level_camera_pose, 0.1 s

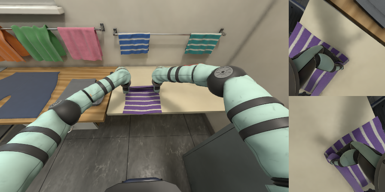R 80 482 522, -16 54 83, 10 84 -53, 0, tips 13 34 105, 18 43 106, 4 41 106. L -113 481 512, 8 53 84, 5 -85 53, 0, tips 12 -31 105, 19 -41 105, 7 -40 106. Base. Head -3 34. Camera 1270, 1 75 67, 100 -1 0
R520620381484554583510584447000t500500500i500500500m500500500 L472620378508553584505415553000t500500500i500500500m500500500 B500500500 E500500

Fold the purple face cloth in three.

R520620378484555582511584446000t502522490i498485493m500492496 L472620375508555583505416554000t502477491i497515493m498507496
